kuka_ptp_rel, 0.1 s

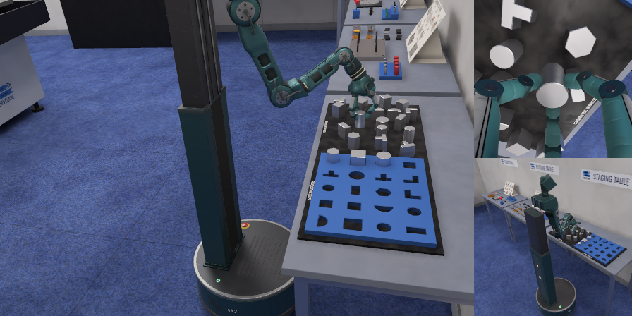R joints -26 13 110 -18 -86 -156, 468 150 942, 1 0 -100, -100 5 -1, 32, tips 0 -25 152, 20 12 152, -21 12 152. Torso joints 750. Base. Camera 579 -1426 1708, -32 79 -51, 94 32 -10

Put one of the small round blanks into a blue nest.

PTP_REL {A1 2.72, A2 -1.21, A3 2.10, A4 -1.68, A5 -1.73, A6 1.30}
GRIP(17.1)
